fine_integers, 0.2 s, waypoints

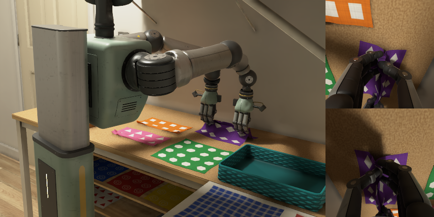R 695 -141 829, -1 -1 -100, -99 -16 1, 1, tips 0 -7 143, 23 4 144, 0 11 147, -23 5 145. L 669 35 831, 0 0 -100, 99 15 0, 0, tips 0 7 144, 23 -2 144, 0 -11 148, -23 -2 144. Base. Camera -648 -1022 1373, 66 69 -28, 73 -69 3
69545,-14100,82852,23842,-20339,-14,50,0,-736,14292,2303,416,14444,0,1084,14689,-2303,496,14454,66937,3497,83081,-20431,-23825,27,7,0,652,14381,2303,-179,14418,0,-1126,14795,-2303,-228,14433,0,0,0

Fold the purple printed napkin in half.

69545,-14100,83652,23888,-20406,38,0,0,18,13945,2303,270,14389,0,252,14396,-2303,438,14392,66937,3497,83881,-20435,-23851,-92,0,0,-289,13944,2303,-60,14362,0,19,14361,-2303,-65,14361,0,-2,-6
